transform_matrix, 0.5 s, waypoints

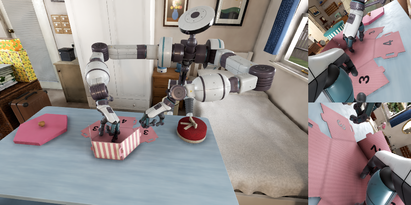R 760 -463 868, 41 -19 -89, 50 87 5, 43, tips 13 15 151, 22 103 153, 8 55 93. L 678 -229 887, 5 -7 -100, -48 87 -9, 30, tips 24 -23 135, 24 -93 136, 8 -54 93. Camera 1352 -170 1461, -85 -6 -52, -9 100 2
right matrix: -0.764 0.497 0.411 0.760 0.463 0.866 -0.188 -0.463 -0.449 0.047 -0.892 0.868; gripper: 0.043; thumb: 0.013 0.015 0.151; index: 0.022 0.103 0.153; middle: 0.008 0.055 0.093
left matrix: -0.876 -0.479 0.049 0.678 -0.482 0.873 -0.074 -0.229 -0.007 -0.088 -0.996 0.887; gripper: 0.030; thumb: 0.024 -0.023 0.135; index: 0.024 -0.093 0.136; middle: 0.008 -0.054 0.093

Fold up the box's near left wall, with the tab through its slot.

right matrix: -0.772 0.495 0.398 0.760 0.462 0.868 -0.183 -0.463 -0.436 0.042 -0.899 0.855; gripper: 0.028; thumb: 0.023 0.019 0.152; index: 0.023 0.101 0.154; middle: 0.008 0.054 0.093
left matrix: -0.882 -0.469 0.045 0.682 -0.471 0.878 -0.082 -0.230 -0.002 -0.093 -0.996 0.884
